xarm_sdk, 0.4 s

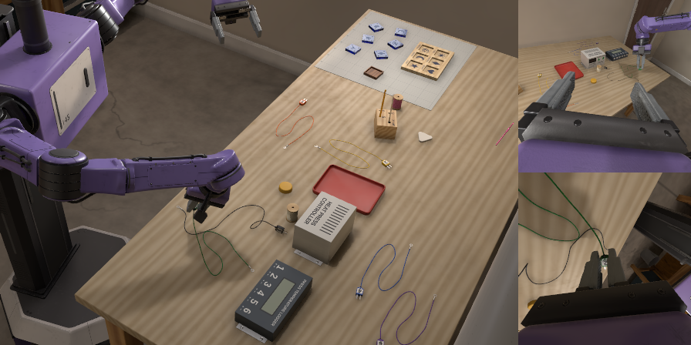R 505 -143 102, -41 19 -89, -89 -28 35, 15. L 466 315 311, 56 -78 -29, -82 -57 -3, 94. Base. Camera 928 -1169 1275, -18 70 -69, 96 29 4
right.set_servo_cartesian([504.7, -142.6, 101.6, 158.6, 16.5, -78.7])
right.set_gripper_position(135)
left.set_servo_cartesian([466.4, 315.2, 310.7, -173.5, -72.8, -61.1])
left.set_gripper_position(850)
base.move(0.0, 0.0, 0.0)

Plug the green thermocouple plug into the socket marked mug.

right.set_servo_cartesian([522.7, -131.7, 102.0, 147.6, 16.5, -98.9])
right.set_gripper_position(0)
left.set_servo_cartesian([466.6, 315.3, 310.6, -173.5, -72.8, -61.1])
